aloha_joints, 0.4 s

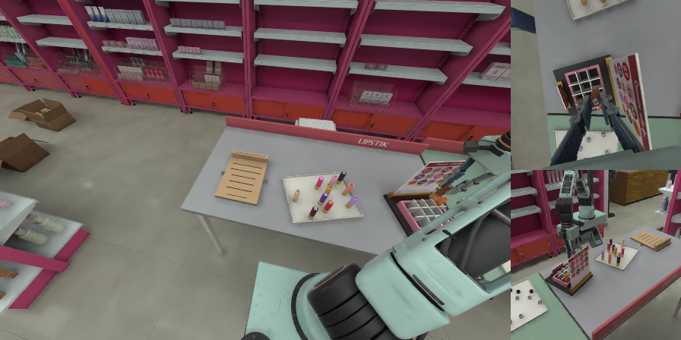R joints 49 42 8 69 -6 69 -147, 460 -424 183, -1 0 -100, 96 27 -1, 19. Torso joints 361. Base. Camera -5 151 672, 62 14 -77, 22 -98 0
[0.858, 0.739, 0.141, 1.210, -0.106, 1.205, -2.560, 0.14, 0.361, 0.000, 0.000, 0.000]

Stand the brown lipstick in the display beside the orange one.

[0.868, 0.839, 0.136, 1.117, -0.116, 1.187, -2.578, 0.00, 0.361, 0.000, 0.000, 0.000]
